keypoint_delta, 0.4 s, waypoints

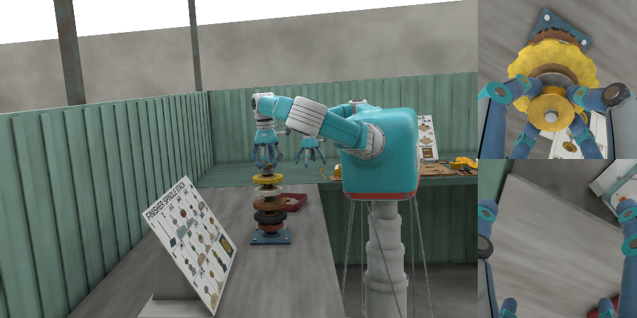R 331 409 2103, -1 100 0, -43 0 -90, 126, tips 0 -73 123, 73 0 123, 0 72 123, -72 0 123. L 80 279 1437, 1 100 0, 94 -1 -35, 36, tips 0 20 121, 27 0 124, 0 -29 123, -21 0 123. Base. Camera 1324, -1 17 99, 100 7 0

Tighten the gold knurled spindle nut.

R500501501500500500500499500t500500500i499500500m500500500r500500500 L499496505521500494483501507t500517501i512500500m500488500r483500500 B500500500
